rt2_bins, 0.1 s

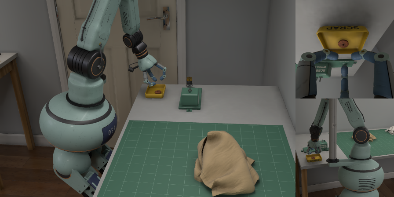R 150 336 842, 42 9 -90, 30 93 23, 36, tips 0 -26 132, 22 13 132, -22 13 132. Base. Camera 669 -1220 1549, -31 84 -44, 95 32 -5

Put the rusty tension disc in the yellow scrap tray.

0 129 134 130 128 128 128 191 128 128 128 128 128 128 128 129 129 128 128 128
